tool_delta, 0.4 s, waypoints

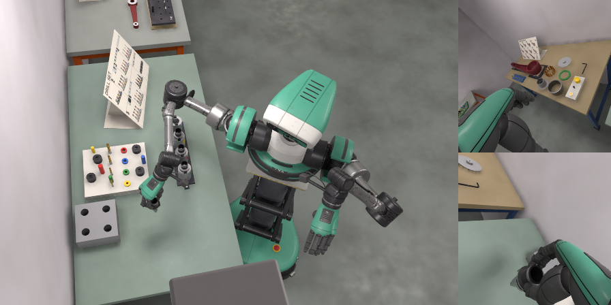R -178 1600 738, -1 100 1, -68 0 -73, 24, tips 15 27 124, 23 66 125, 5 65 125, -10 43 56, -22 42 51. L 365 1295 504, 0 100 0, 32 0 95, 96, tips 15 12 123, 21 -106 124, 4 -106 125, -13 -107 122, -28 -104 102. Base. Camera 1834, 7 85 52, 100 -8 0

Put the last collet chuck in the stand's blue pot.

R525480494500501491486t502520494i499490497m500491496r500500500l501499500 L499500500500500500500 B500500500
